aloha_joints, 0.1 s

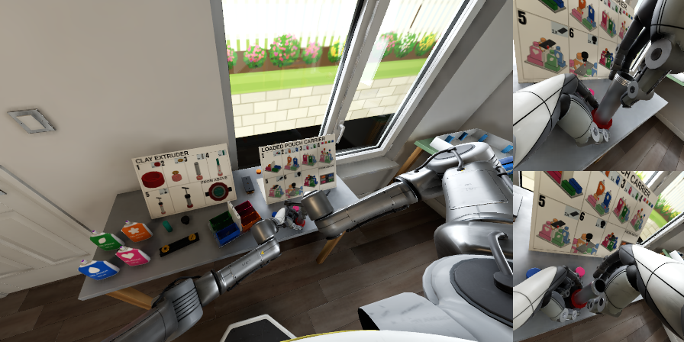R joints 57 68 -106 129 15 -80 133, 498 -315 101, 0 0 -100, 83 -55 0, 42, tips 14 21 134, 25 79 135, 7 79 135, -11 44 70. L joints 27 -6 -66 63 3 -16 89, 501 -312 17, -21 -80 -57, -97 25 0, 26, tips 13 -19 134, 16 -75 135, 7 -48 68, -11 -47 60. Torso joints 842. Camera 136 -22 745, 70 -16 -69, -22 -98 0
[0.479, -0.097, -1.157, 1.095, 0.052, -0.276, 1.557, 0.25, 0.013, -0.019, 0.134, 0.016, -0.075, 0.135, 0.007, -0.048, 0.068, -0.011, -0.047, 0.060, 0.989, 1.191, -1.842, 2.258, 0.259, -1.395, 2.323, 0.40, 0.014, 0.021, 0.134, 0.025, 0.079, 0.135, 0.007, 0.079, 0.135, -0.011, 0.044, 0.070, 0.842]

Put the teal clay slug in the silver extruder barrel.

[0.480, -0.095, -1.158, 1.101, 0.053, -0.280, 1.558, 0.11, 0.012, -0.039, 0.130, 0.019, -0.054, 0.130, 0.007, -0.048, 0.067, -0.011, -0.047, 0.060, 1.016, 1.208, -1.846, 2.287, 0.280, -1.405, 2.319, 0.40, 0.014, 0.022, 0.134, 0.025, 0.080, 0.135, 0.007, 0.079, 0.135, -0.011, 0.043, 0.071, 0.841]
